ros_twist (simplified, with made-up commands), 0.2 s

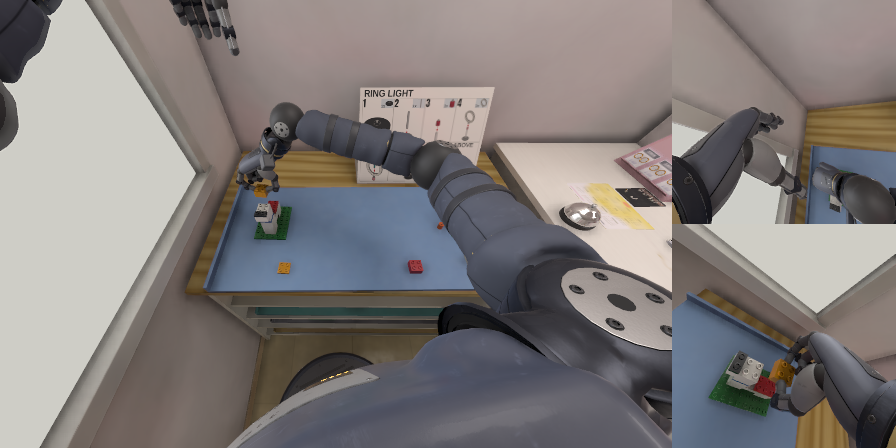R 603 -20 990, -1 0 -100, 51 86 -1, 16, tips 17 25 107, 18 67 108, 6 45 63, -10 42 56, -22 42 51. L 649 -45 1311, 0 0 -100, -98 -18 0, 96, tips 15 12 123, 21 -106 124, 4 -106 125, -13 -107 122, -28 -104 102. Head -24 53. Camera 118 -30 1429, 55 -24 -80, -40 -92 0

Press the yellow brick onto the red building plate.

right_twist: {linear: {x: 0.060, y: -0.057, z: -0.127}, angular: {x: 0.00, y: 0.00, z: 0.31}}
right_gripper: {position: 0.001}
right_thumb: {thumb_x: 0.000, thumb_y: 0.000, thumb_z: 0.000}
right_index: {index_x: 0.000, index_y: 0.000, index_z: 0.000}
right_middle: {middle_x: 0.000, middle_y: 0.000, middle_z: 0.000}
right_ring: {ring_x: 0.000, ring_y: 0.000, ring_z: 0.000}
right_little: {little_x: 0.000, little_y: 0.000, little_z: 0.000}
left_twist: {linear: {x: 0.000, y: 0.000, z: 0.000}, angular: {x: 0.00, y: 0.00, z: 0.00}}
left_gripper: {position: 0.096}
left_thumb: {thumb_x: 0.000, thumb_y: 0.000, thumb_z: 0.000}
left_index: {index_x: 0.000, index_y: 0.000, index_z: 0.000}
left_middle: {middle_x: 0.000, middle_y: 0.000, middle_z: 0.000}
left_ring: {ring_x: 0.000, ring_y: 0.000, ring_z: 0.000}
left_little: {little_x: 0.000, little_y: 0.000, little_z: 0.000}
head: {pan: 0.00, tilt: 0.00}
